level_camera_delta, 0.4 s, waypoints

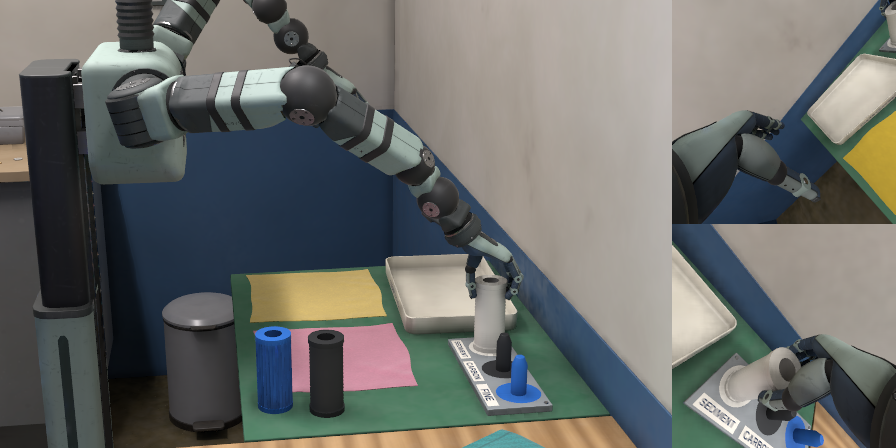R 259 661 1682, 1 100 -1, 99 -1 10, 48, tips 13 10 105, 18 71 105, 3 69 105, -10 64 102. L 4 451 2096, 0 100 0, -99 0 -11, 81, tips 13 10 103, 18 -89 104, 3 -89 105, -11 -90 102. Base. Camera 780, 0 30 95, 100 1 0

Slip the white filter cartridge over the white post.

R501502500500500500502t500499500i500500500m500501500r500500500 L500500500500500500500 B500500500
